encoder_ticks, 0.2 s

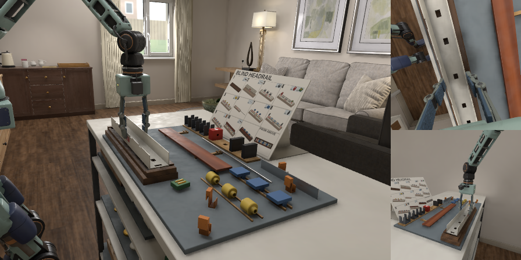R joints 19 36 -25 105 21 44 -135, 413 -294 92, 0 1 -100, 98 -17 0, 55. Torso joints 394. Base. Camera -3 -1137 371, 60 75 -28, 79 -62 2
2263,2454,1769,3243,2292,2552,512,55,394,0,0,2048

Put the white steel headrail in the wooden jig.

2251,2450,1763,3251,2286,2538,522,46,394,0,0,2048
